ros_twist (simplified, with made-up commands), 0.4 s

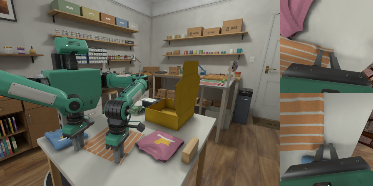R 476 -151 14, 1 -1 -100, 46 -89 1, 21. L 663 -61 13, 0 0 -100, 46 -89 0, 24. Base. Camera 1047 -321 401, -69 68 -25, 70 71 0

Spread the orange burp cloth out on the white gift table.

right_twist: {linear: {x: 0.004, y: -0.008, z: 0.000}, angular: {x: 0.02, y: 0.00, z: 0.00}}
right_gripper: {position: 0.026}
left_twist: {linear: {x: 0.005, y: -0.009, z: 0.000}, angular: {x: 0.01, y: 0.00, z: 0.00}}
left_gripper: {position: 0.030}
cmd_vel: {linear: {x: 0.000, y: 0.000}, angular: {z: 0.000}}
